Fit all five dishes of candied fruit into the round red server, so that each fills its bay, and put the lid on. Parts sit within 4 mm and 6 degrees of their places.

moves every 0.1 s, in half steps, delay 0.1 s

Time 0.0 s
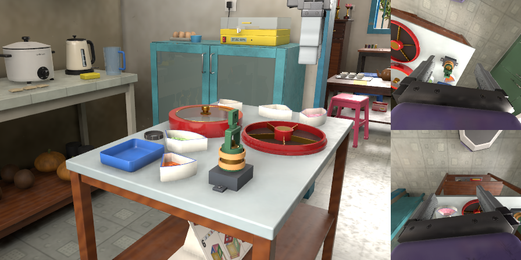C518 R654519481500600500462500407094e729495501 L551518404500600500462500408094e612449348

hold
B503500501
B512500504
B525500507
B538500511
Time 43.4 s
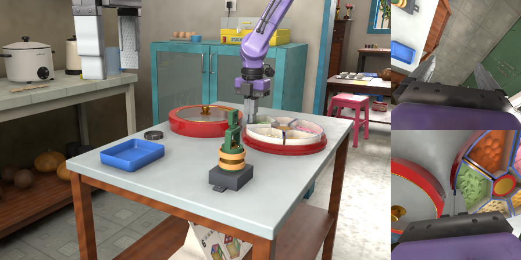C518 R543576504500600500581499442004e587451492 L473518368500600500476500403094e549444337

R501508498
R500506500
hold
hold
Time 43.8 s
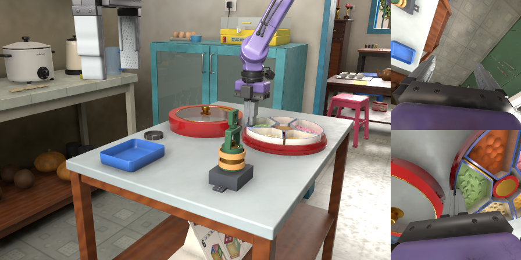C518 R543578504501600500581499442004e586452493 L473518368500600500476500403094e549444337

R500500500500500500515
hold
hold
hold
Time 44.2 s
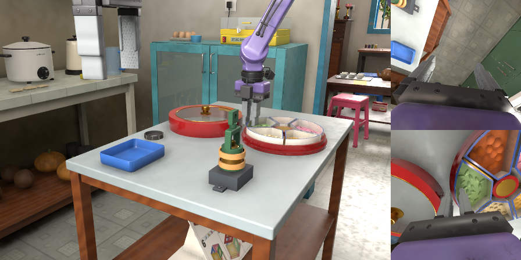C518 R543578504501600500581499442019e586452492 L473518368500600500476500403094e549444337

R500498500
R500486500
R500470500500500500531
R494446503
R482432511
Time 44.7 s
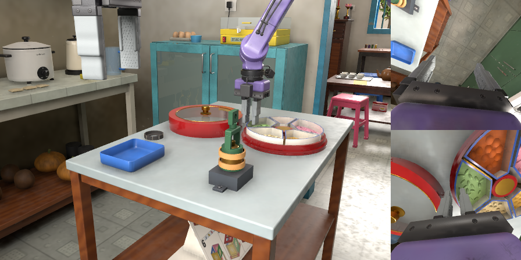C518 R543576504501600500581499442036e587451492 L473519368500600500476500403094e549444337

R456438525500498500500
R431460541500496500500
R400482558
R382496569500494500500
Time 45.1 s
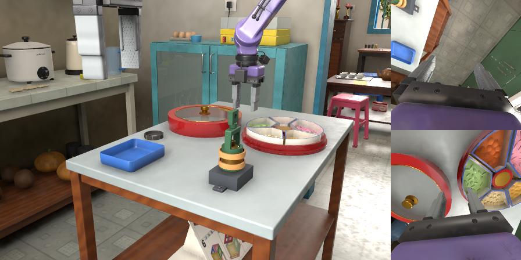C518 R537566507500600500582500443050e590448493 L474518367500600500476500403094e549444337

R379500571
R389500565499494502500
R414500550
R442500533501496503500
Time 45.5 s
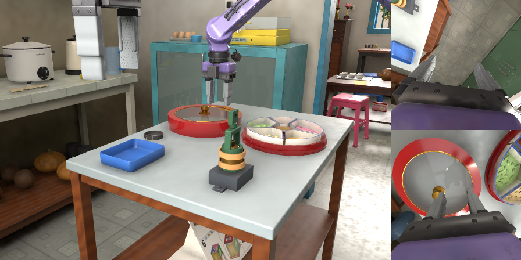C518 R517566519501600500584499445050e581462496 L473519368500600500476500403094e549444337

R469500517
hold
hold
hold
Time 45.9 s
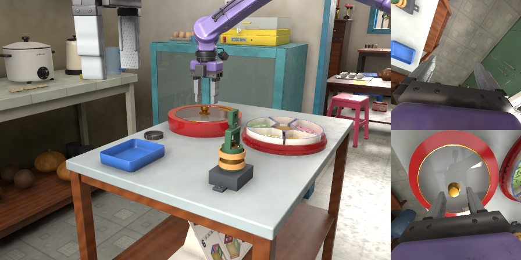C518 R509566523500600500585499447050e577469496 L473518368500600500476500403094e549444337

R496512502
R493526505
R493536505
R496538502
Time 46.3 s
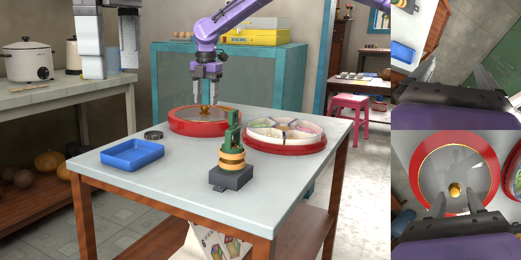C518 R509567524500600500585500447050e576470497 L473518367500600500476500403094e549444337

R500528500
R501518498502500501460
R500506500502500501460
R500502500502500501467
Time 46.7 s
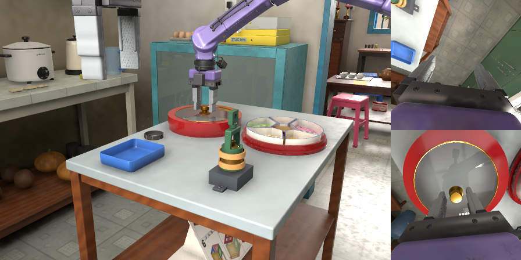C518 R508573524500600500585500447032e575474497 L473518368500600500476500403094e549444337

hold
R500498500
R501486498
R506466497
R526436483
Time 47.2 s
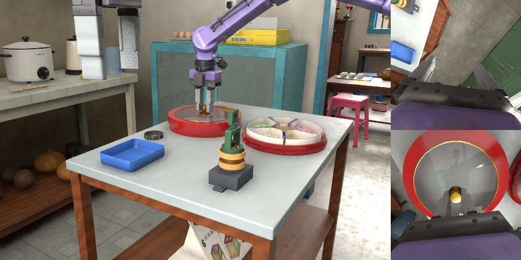C518 R508572524500600500585500447027e575474496 L473519368500600500476500403094e549444337

R551418467
R586424443
R614448425
R633476413
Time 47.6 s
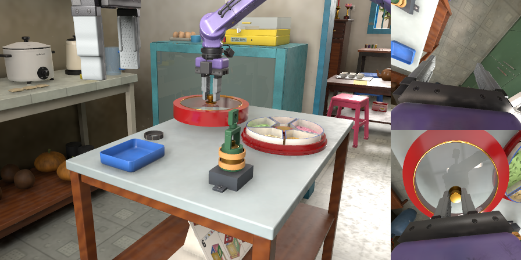C518 R515561519499600501585501447027e582460496 L473519368500600500476500403094e549444337

R642494409
R643504407
R643506407
R637508410
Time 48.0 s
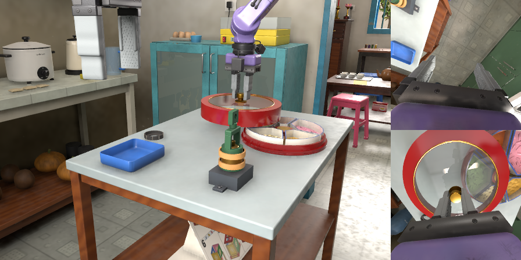C518 R538559505499600501585502447027e595443491 L473518368500600500476500403094e549444337

R627506418
R599506437
R569504456
R536502477
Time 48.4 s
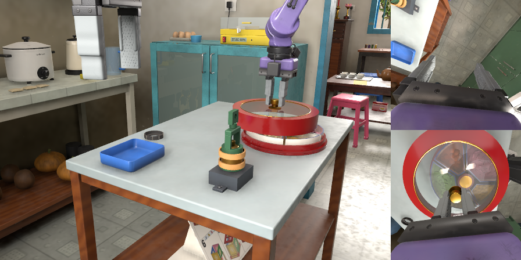C518 R560560491499600501585501447027e604434483 L473518367500600500476500403094e549444337

hold
hold
hold
hold
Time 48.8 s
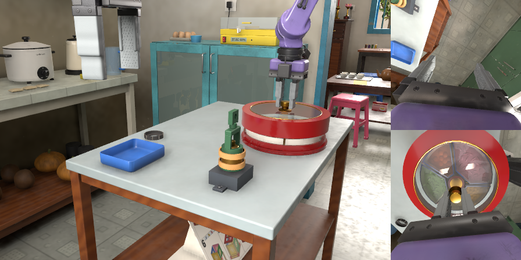C518 R565561488500600501585501447027e605432481 L473518368500600500476500403094e549444337

R503500499
R503504499498500499500
R504510500
R502512501
R502512501
R500510500
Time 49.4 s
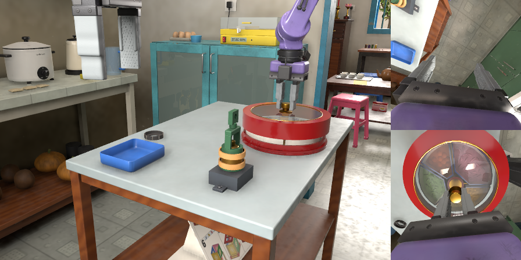C518 R565562488500600500585500447027e604433482 L473518368500600500476500403094e549444337

R500510500
R500510500
R500510500
R501510498
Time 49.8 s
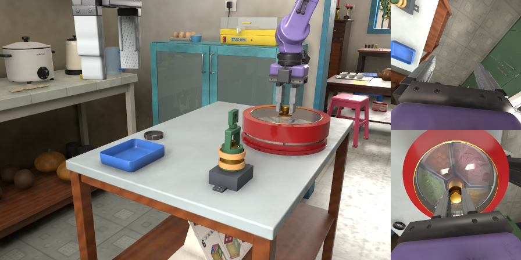C518 R565564488500600500585500447027e602434483 L473518368500600500476500403094e549444337

R501510498
R501510498
R500510500
R500510500
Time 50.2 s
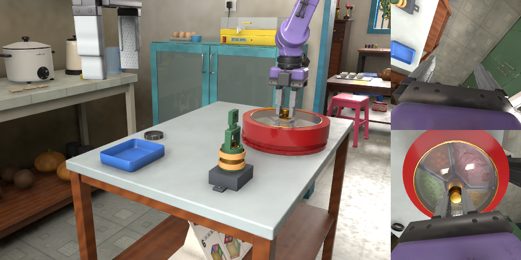C518 R565566488500600500585500447027e600435483 L473518368500600500476500403094e549444337

R500510500
R500510500
R501510498
R501508498
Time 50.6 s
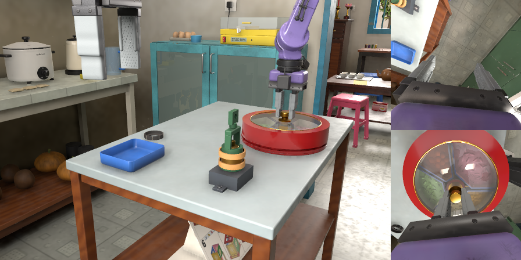C518 R565568488500600500585500447027e598436483 L473518368500600500476500403094e549444337

hold
R500502500
hold
hold
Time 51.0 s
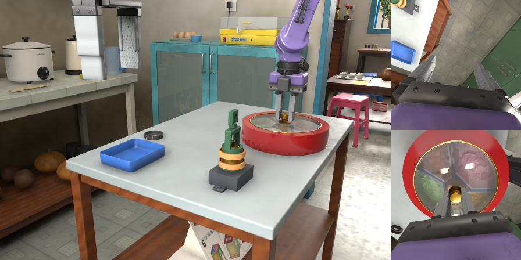C518 R565570488500600500585500447027e597437483 L473518367500600500476500403094e549444337

hold
R500502500500500500523
hold
hold
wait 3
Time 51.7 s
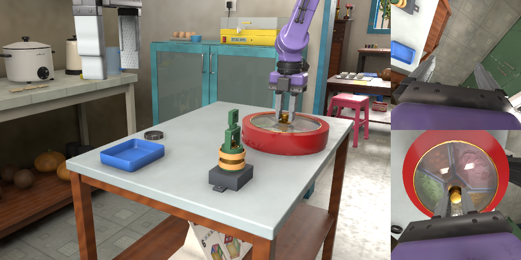C518 R565570488500600500585500447027e597437483 L473518367500600500476500403094e549444337

hold
hold
R502496501
R502482501
R502464501
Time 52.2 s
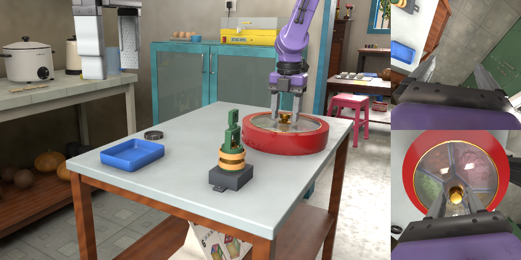C518 R565570488500600500585500447050e597437483 L473518367500600500476500403094e549444337

R500432500
R501410498
R501410498e584462479
R501426498e566472480
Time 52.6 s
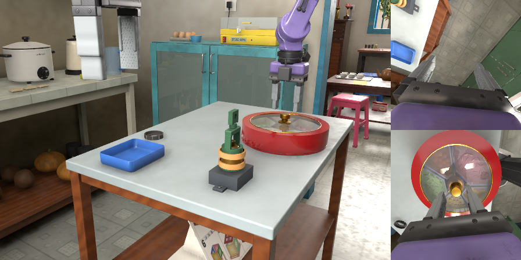C518 R565560488500600500585500447050e606432482 L473519368500600500476500403094e549444337

R502442501e534474453
R502448501499502497500e499472398
R502450501e468476343
R498450499500500500500e455492325
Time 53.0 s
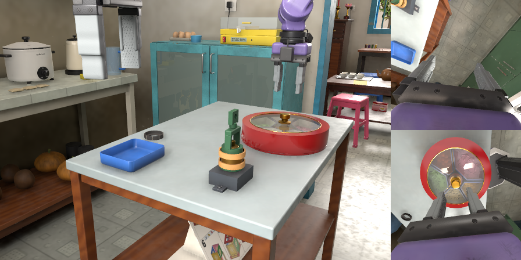C518 R566549488500600500584500446050e614427474 L473518368500600500476500403094e549444337

R495456497e461506355
R495474497e477510415
R497490501e489506466
Re497502494
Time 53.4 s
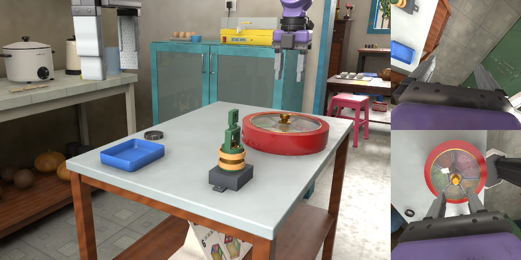C518 R565541488500600501584500447050e608426448 L473519367500600500476500403094e549444337

hold
hold
hold
hold
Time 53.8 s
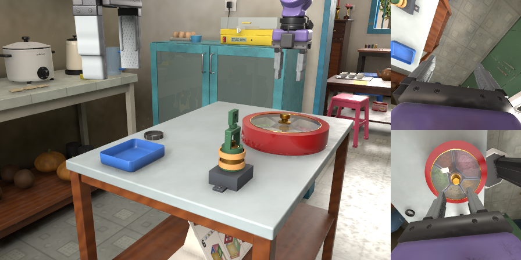C518 R565541488500600500584500446050e608426447 L473518368500600500476500403094e549444337

hold
hold
R500500500
hold
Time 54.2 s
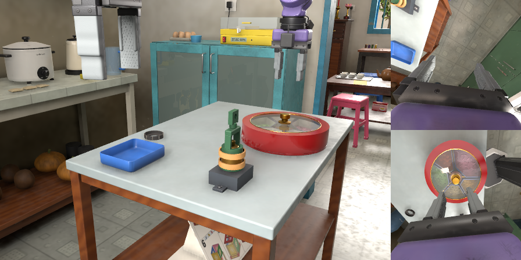C518 R565541488500600500584500446050e608426447 L473518368500600500476500403094e549444337

hold
hold
hold
hold
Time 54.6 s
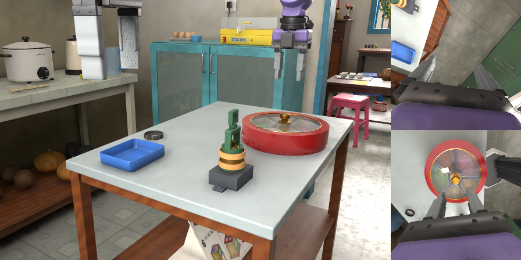C518 R565541488500600500584500446050e608426447 L473518367500600500476500403094e549444337

hold
hold
hold
hold
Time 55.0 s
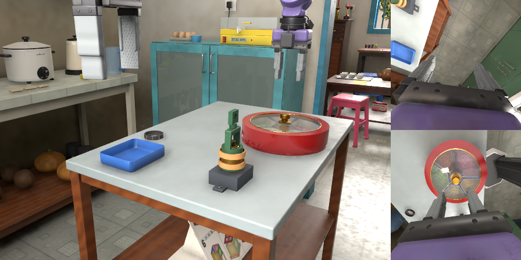C518 R565541488500600500584500446050e608426447 L473518368500600500476500403094e549444337

done
